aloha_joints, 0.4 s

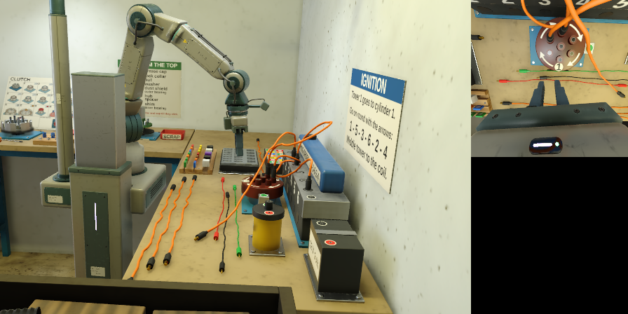R joints 129 13 26 114 -5 50 -23, -55 -425 167, 2 -8 -100, -98 -21 0, 20. Torso joints 500. Base. Camera -1422 -523 512, 96 8 -26, 9 -99 4
[2.259, 0.234, 0.459, 1.984, -0.086, 0.872, -0.399, 0.18, 0.500, 0.000, 0.000, 0.000]

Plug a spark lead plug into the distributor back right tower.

[2.300, 0.352, 0.436, 1.882, -0.288, 1.075, -0.566, 0.18, 0.500, 0.000, 0.000, 0.000]
